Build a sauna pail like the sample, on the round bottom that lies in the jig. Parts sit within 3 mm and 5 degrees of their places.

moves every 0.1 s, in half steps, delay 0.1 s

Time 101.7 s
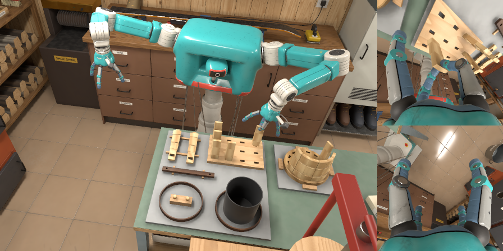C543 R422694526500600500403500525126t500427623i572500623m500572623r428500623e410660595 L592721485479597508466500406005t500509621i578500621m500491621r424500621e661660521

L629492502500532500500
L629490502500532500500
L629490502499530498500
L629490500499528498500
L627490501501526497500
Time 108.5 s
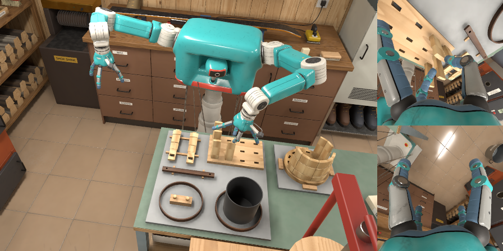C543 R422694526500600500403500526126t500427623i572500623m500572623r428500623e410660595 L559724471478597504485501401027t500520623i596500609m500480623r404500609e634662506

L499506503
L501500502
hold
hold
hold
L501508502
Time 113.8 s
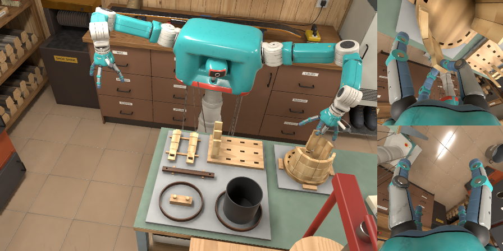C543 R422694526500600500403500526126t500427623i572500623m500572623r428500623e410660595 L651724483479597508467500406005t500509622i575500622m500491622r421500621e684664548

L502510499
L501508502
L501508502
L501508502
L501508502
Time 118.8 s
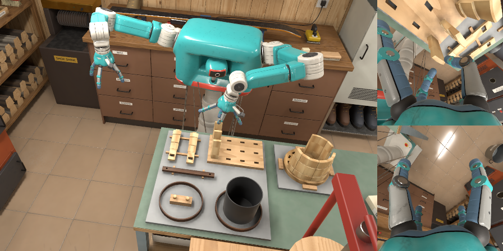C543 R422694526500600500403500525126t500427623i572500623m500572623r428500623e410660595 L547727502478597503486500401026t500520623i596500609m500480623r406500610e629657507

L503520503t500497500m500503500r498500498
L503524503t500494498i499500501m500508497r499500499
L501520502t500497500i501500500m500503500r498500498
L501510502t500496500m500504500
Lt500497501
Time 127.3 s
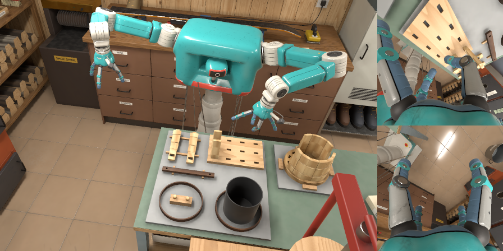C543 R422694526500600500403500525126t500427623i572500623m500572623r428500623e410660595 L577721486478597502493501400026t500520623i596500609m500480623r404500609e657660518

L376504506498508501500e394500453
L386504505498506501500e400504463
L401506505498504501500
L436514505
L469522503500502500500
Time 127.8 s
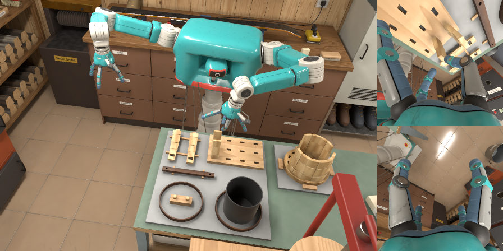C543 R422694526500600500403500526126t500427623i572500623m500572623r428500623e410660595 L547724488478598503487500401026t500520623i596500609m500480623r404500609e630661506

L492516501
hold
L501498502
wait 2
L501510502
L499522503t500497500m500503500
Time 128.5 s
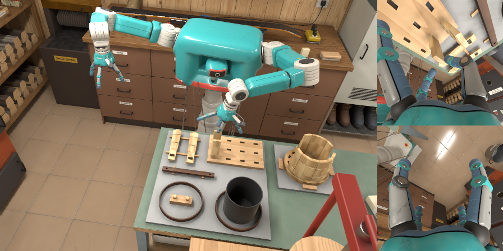C543 R422694526500600500403500526126t500427623i572500623m500572623r428500623e410660595 L545727488478598503486500401026t500520623i596500609m500480623r404500609e626662504

L499524503500502500500t500493497i499500501m500509496r501500501
L499520503t500497500i501500500m500502500r499500500
L501510502t500496501m500503501
Lt500498501
Lt500496500m500503501
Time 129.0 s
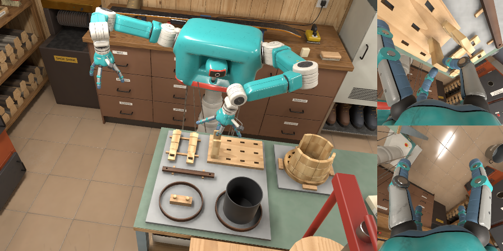C543 R422694526500600500403500525126t500427623i572500623m500572623r428500623e410660595 L544732488478598503485500401018t500515623i597500608m500484622r404500608e625665504

Lt500496500m500505500
Lt500497499m500505498r499500499
Lt500487493i497500503m500519489r501500501
Lt500483489i495500504m500524484r504500504
L501496502t500481488i495500504m500526482r506500505
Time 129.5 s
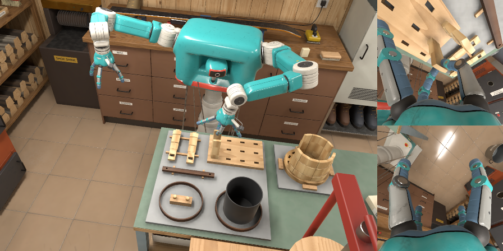C543 R422694526500600500403500525126t500427623i572500623m500572623r428500623e410660595 L545732488478598503485500401007t500510623i596500609m500489622r405500610e626665504

L501484502t500476482i495500504m500532473r506500505
L501470502t500476481i495500504m500533471r505500504
L510458503500496500500i495500504r505500503
L527452503501492502500i494500504m500534471
L569464502500486500500
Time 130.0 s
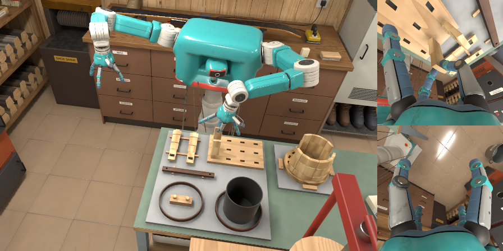C543 R422694526500600500403500525126t500427623i572500623m500572623r428500623e410660595 L545727488478598503487500401005t500508622i588500615m500490622r413500616e627663504

L607480500500478500500t500477482i496500503r505500503
L627488501500472500500i496500503r506500503e611486545
L629490502500468500500e611488556
L627490503500466500500i501500499r504500502e606494565
L629490502500464500500r504500502e598498572
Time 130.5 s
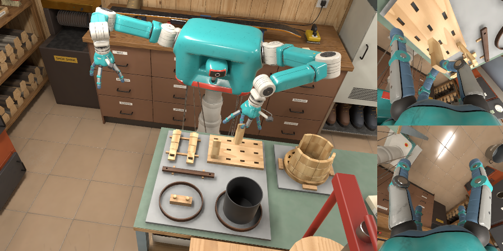C543 R422694526500600500403500525126t500427623i572500623m500572623r428500623e410660595 L573722488477597498509500400005t500508621i582500619m500490622r420500620e652658515

L631490501500464500500
L629490502502464499500
L629490502501468497500
L628492498499470498500
L621498491500476500500
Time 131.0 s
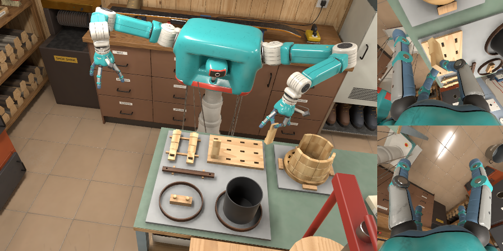C543 R422694526500600500403500525126t500427623i572500623m500572623r428500623e410660595 L608720487479597491541501409005t500508621i581500620m500490622r424500622e676660537

L610504480500482500500
L580508474
L549508477
L523504487
L507500495
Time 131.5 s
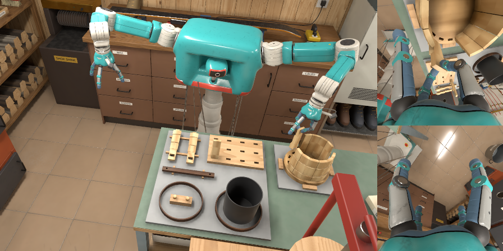C543 R422694526500600500403500525126t500427623i572500623m500572623r428500623e410660595 L632721482479597488553501415005t500508621i581500620m500490622r424500622e684662549

L500498500
hold
hold
L501500502
L503504501502500499500
L504506500
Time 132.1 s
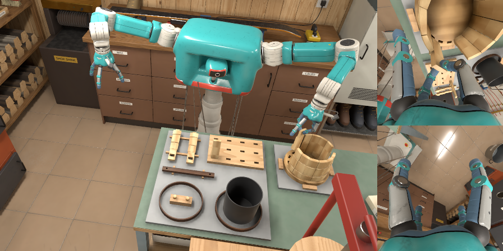C543 R422694526500600500403500526126t500427623i572500623m500572623r428500623e410660595 L633722482480597488553500415005t500508621i581500620m500490622r424500622e684663549

L504508500
L503508501
L503508501
L502508499502500499500
L502510499
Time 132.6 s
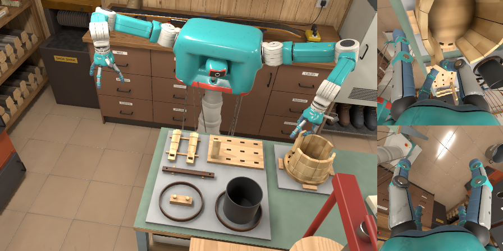C543 R422694526500600500403500526126t500427623i572500623m500572623r428500623e410660595 L634725481480597489553501415005t500508621i581500620m500490622r424500622e684663548

L503510501
L501508502
L501508502
L501508502
L501508502
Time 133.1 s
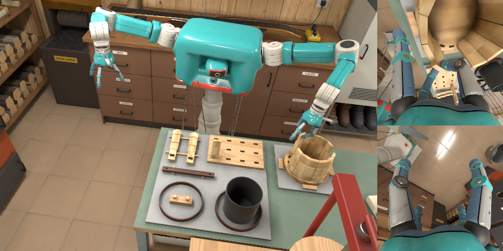C543 R422694526500600500403500526126t500427623i572500623m500572623r428500623e410660595 L634728481480598490553502415005t500508621i581500620m500490622r424500622e684663547

L501508502
L501508502
L500508500
L500506500
L501504502
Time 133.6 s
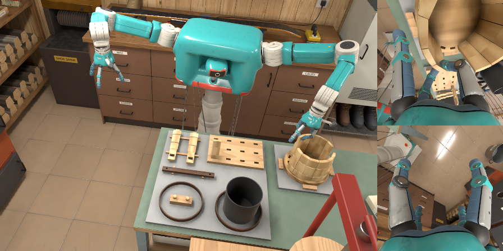C543 R422694526500600500403500525126t500427623i572500623m500572623r428500623e410660595 L634731481480598490553502415005t500508621i581500620m500490622r424500622e684664547

hold
L500498500
hold
hold
L501498502
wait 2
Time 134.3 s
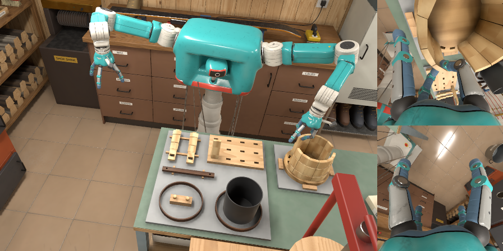C543 R422694526500600500403500526126t500427623i572500623m500572623r428500623e410660595 L634731481480598490553502415005t500508621i581500620m500490622r424500622e683664547

Lt500485490i502500499m500523484
Lt500497499i501500500m500505498
Lt500501500m500499500
Lt500502500m500498500
L501500502t500502499i499500500m500498499
Li499500501
Lt500502500i503500498m500499500r496500498
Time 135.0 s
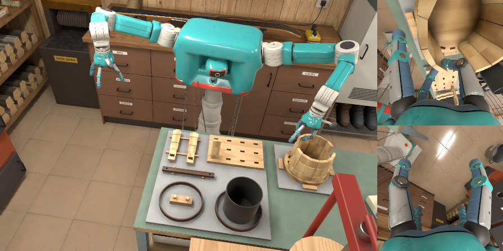C543 R422694526500600500403500525126t500427623i572500623m500572623r428500623e410660595 L635731481480598490553502415011t500511622i580500620m500487622r424500622e684664547

Lt500501500
L501492502t500506501i507500495m500494501r491500495
L501476502t500507501i510500493r489500493
L498456501i510500493m500495501r489500493
L489436500500502500500i508500494r490500493
L467434498500508500500i505500496r493500494
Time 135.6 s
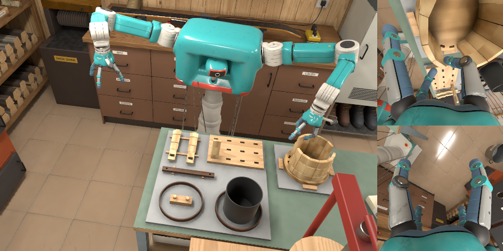C543 R422694526500600500403500526126t500427623i572500623m500572623r428500623e410660595 L634726481480598490553502415024t500519623i591500613m500482623r413500615e684663548

L425462494500514500500t500501500i503500497m500499500r495500496
L392492492500520500500i502500498r496500497
L379504491500524500500
L378504489499526503500i503500497e441494424
L381506490499528503500e433494425
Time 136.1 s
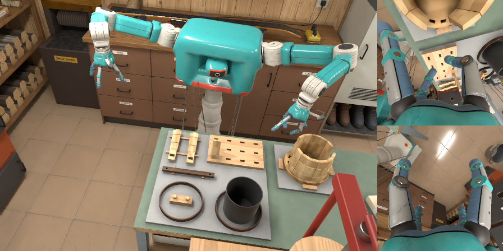C543 R422694526500600500403500525126t500427623i572500623m500572623r428500623e410660595 L613718479480598493540501408026t500520623i594500611m500480623r404500608e676662535

L379506492498530501500e425498426
L379506491498532501500e417504429
L381506490498532501500e411506435
L381506492500530500500
L381504492500528500500
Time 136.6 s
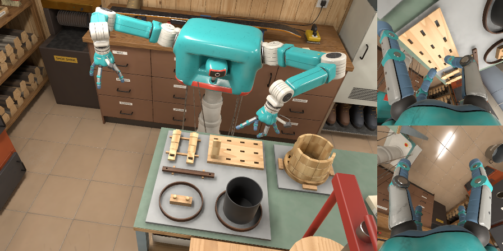C543 R422694526500600500403500526126t500427623i572500623m500572623r428500623e410660595 L580721476478597498512501401027t500520623i594500611m500480623r404500608e654662515

L381504492499526503500
L386506492499522503500
L399506493498518501500
L421508496498512501500
L454518498
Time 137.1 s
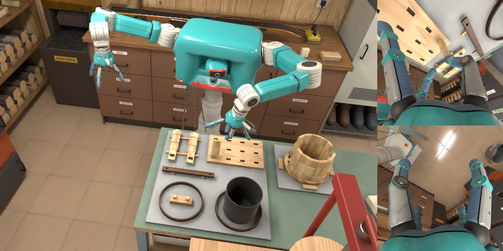C543 R422694526500600500403500525126t500427623i572500623m500572623r428500623e410660595 L549723474478597503489501401027t500520623i594500611m500480623r404500608e627666504

L483522500498502501500
L496512501
hold
L501498502
hold
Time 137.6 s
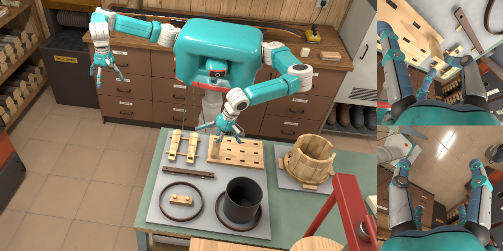C543 R422694526500600500403500525126t500427623i572500623m500572623r428500623e410660595 L542727473478597503486500401027t500520623i594500611m500480623r404500608e620668502

hold
hold
hold
L501508502
L501520502t500497500i502500498m500503500
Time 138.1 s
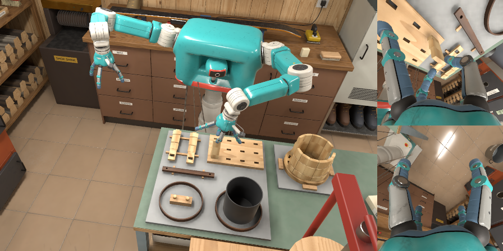C543 R422694526500600500403500525126t500427623i572500623m500572623r428500623e410660595 L542727473478597503486500401027t500520623i594500611m500480623r404500608e620668502

L501524502t500494498m500509496r501500501
L501518502t500498500m500503500r501500500
L501508502t500497501m500503501
Lr499500499
Lt500496501m500503501
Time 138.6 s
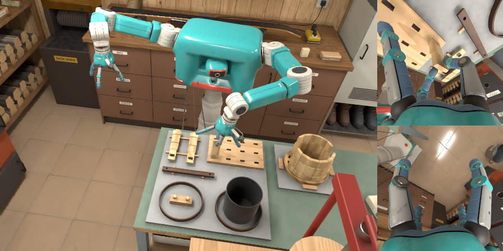C543 R422694526500600500403500525126t500427623i572500623m500572623r428500623e410660595 L543732473478597503486500401017t500516623i593500611m500485623r407500611e620671502

Lt500495500m500505500
Lt500495498m500508497r498500498
Lt500485491i501500499m500521487r501500500
Lt500497498i503500497m500504498r498500498
Lt500492496i501500499m500511494r499500499
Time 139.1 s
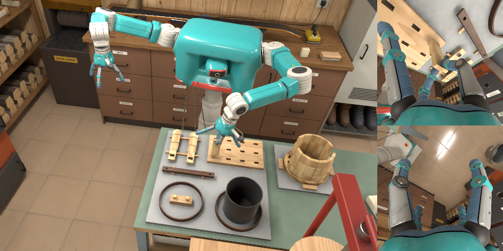C543 R422694526500600500403500525126t500427623i572500623m500572623r428500623e410660595 L543732473478597503486500401007t500510622i593500612m500490622r407500612e620671502

Lt500485492i499500501m500520487r501500501
L501496502t500479485i497500503m500529477r503500503
L501486502t500476482i496500503m500534471r505500503
L501472502t500476482i495500503m500534470r505500503
L507458502500496500500i496500503r505500504
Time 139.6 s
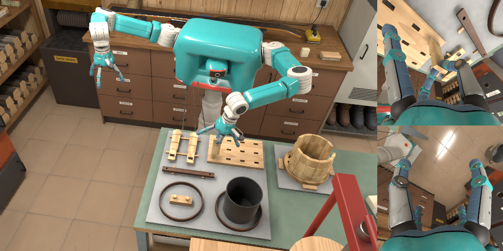C543 R422694526500600500403500525126t500427623i572500623m500572623r428500623e410660595 L543731473478597503486500401005t500509622i589500615m500490622r412500615e620670502

L522452502502490499500t500476482i495500503m500534470r506500503
L560464505500478500500i495500503r506500503
L598478505500466500500e595472524
L621488508501454502500i497500502r506500503e610472535
L623490509501446502500i497500502
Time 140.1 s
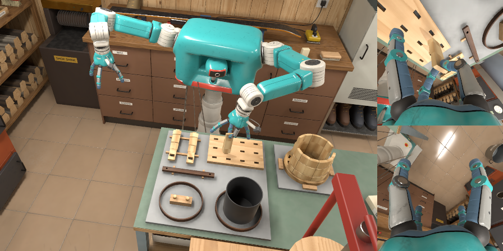C543 R422694526500600500403500525126t500427623i572500623m500572623r428500623e410660595 L558722474477597499507500400005t500509622i582500619m500490622r420500619e633664505

L623490509502442499500
L622488507502440499500i499500500
L622488507500440500500
L623488509500442500500
L623490509502444499500i498500501
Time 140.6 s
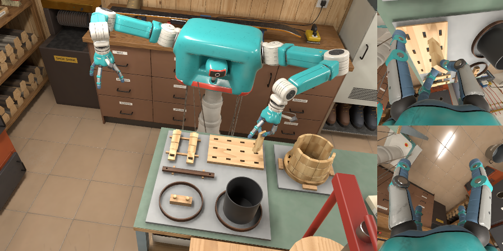C543 R422694526500600501403500525126t500427623i572500623m500572623r428500623e410660595 L592720475480597487559501419005t500509622i579500620m500490622r424500622e660660520

L622492505502450499500
L617498503500462500500
L607506500500474500500
L580510497501486497500
L552508495
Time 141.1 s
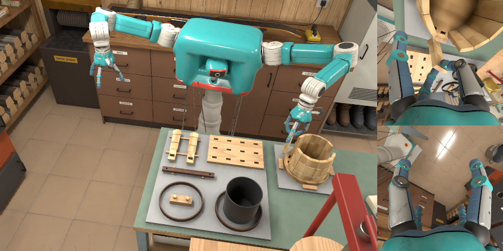C543 R422694526500600500403500525126t500427623i572500623m500572623r428500623e410660595 L623721476486597481584502446005t500509622i578500621m500490622r424500622e678661539

L525504497500500500500
hold
hold
hold
hold
L501500502
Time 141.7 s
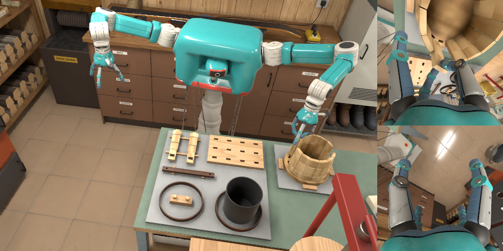C543 R422694526500600500403500525126t500427623i572500623m500572623r428500623e410660595 L627722475486597481584502446005t500509622i577500621m500490622r424500622e680662542

L503504503
L506506504
L506508504
L503508503
L501508504
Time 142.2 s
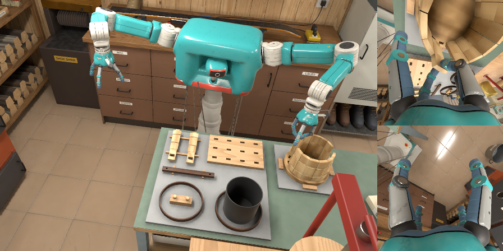C543 R422694526500600500403500526126t500427623i572500623m500572623r428500623e410660595 L628724475486597481584502446005t500509622i577500621m500490622r424500622e681662542

L501508504
L503508503
L503508503
L501508502e497494499
L501510502
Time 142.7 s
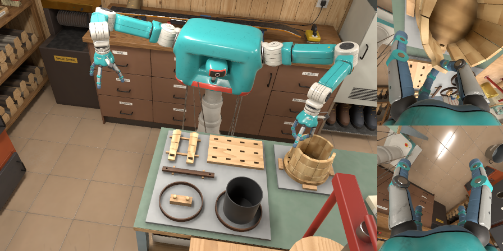C543 R422694526500600500403500526126t500427623i572500623m500572623r428500623e410660595 L629727476486597481584502446005t500509622i577500621m500490622r424500622e681663542

L498508501
L501510502
L501508502
L501508502
L500508500
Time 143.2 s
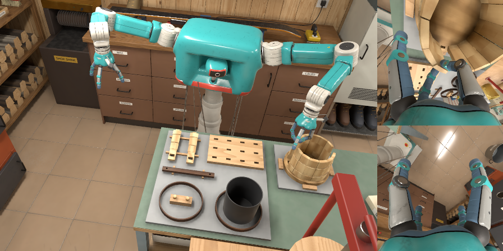C543 R422694526500600500403500525126t500427623i572500623m500572623r428500623e410660595 L629730476486597481584502446005t500509622i577500621m500490622r424500622e680663542

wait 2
Lt500482488i499500500m500528479
Lt500493496m500511494
Lt500501500i501500500m500499500
Lt500502500i501500500m500498500
L501502502t500502500m500498500
L501500502
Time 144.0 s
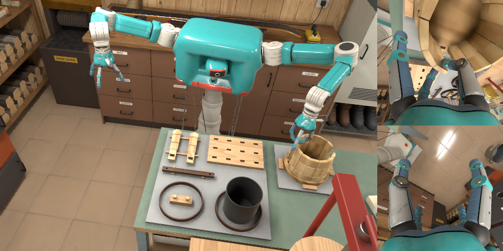C543 R422694526500600500403500526126t500427623i572500623m500572623r428500623e410660595 L629731476486597481584502446010t500511622i578500621m500488622r424500622e680663541

hold
hold
L501494502
L501480502
L498464501
L496440500500496500500
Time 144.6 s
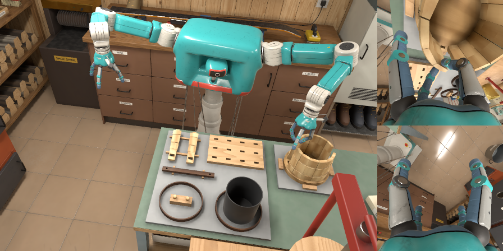C543 R422694526500600500403500526126t500427623i572500623m500572623r428500623e410660595 L629729476486597481584502446011t500512622i578500621m500487622r424500622e680663542

L484426497501492497500t500504500i505500497m500496500r494500497
L444444489505484496500t500514501i510500494m500487501r488500494
L402472478509476496500t500515501i514500491m500485501r488500493
L382490472511470496500r489500493e416480408
L380496473511466496500t500505500i508500494r492500493e402480411
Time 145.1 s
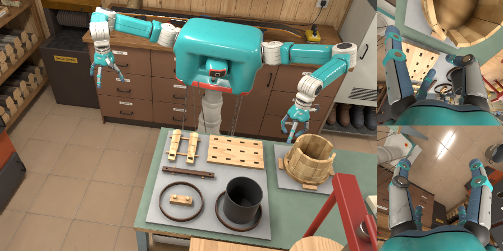C543 R422694526500600500403500525126t500427623i572500623m500572623r428500623e410660595 L614716472491598485591502459036t500525623i589500615m500476623r412500616e673659533

L381498475511462496500i505500495r492500493e394486418
L381498475514460497500t500501500e384492426
L380500473515460499500i503500497
L380500473515460499500i502500498
L381498475513462499500i502500498
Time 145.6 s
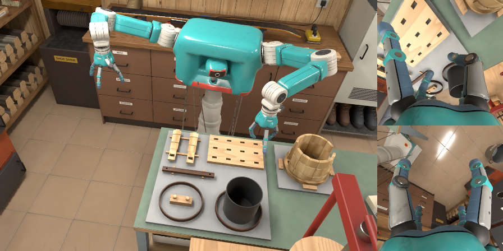C543 R422694526500600500403500526126t500427623i572500623m500572623r428500623e410660595 L582717464499600496600500495043t500528623i593500612m500472623r408500612e644656512

L382498476513466501500
L388498476511470502500i502500498
L399500476507476502500i504500496
L425502483504484500500
L454502492503490501500
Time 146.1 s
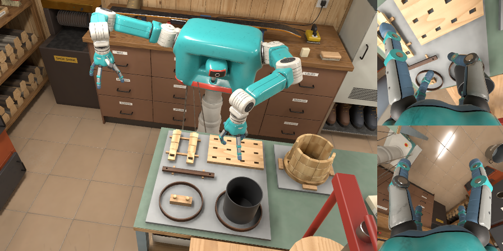C543 R422694526500600500403500525126t500427623i572500623m500572623r428500623e410660595 L552717458499600506597500523043t500528623i591500613m500472623r408500612e609662504

L480500497
hold
hold
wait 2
L501496502 B500500499
B499500492
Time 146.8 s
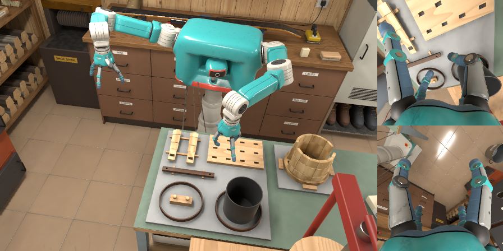C543 R422694526500600500403500526126t500427623i572500623m500572623r428500623e410660595 L547718457498600507597500526043t500528623i592500612m500472623r408500612e600665504

B498500478
R500496506 L500496504 B498500461
R498496507 L498494505 B497499448
R497498503 L496498501 B496497439
B496495432
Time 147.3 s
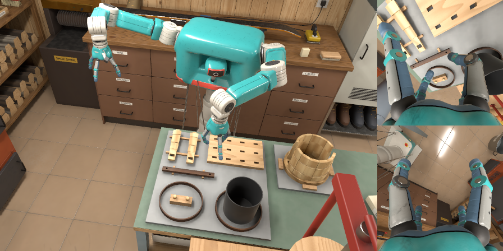C543 R416693541500600500406500535126t500427623i572500623m500572623r428500623e411660610 L534717459499600507599500516043t500528623i592500612m500472623r408500612e591665501

B496493429
R501498502 L498496501 B496490432
B496488437
B497486445
L502498499 B499484456
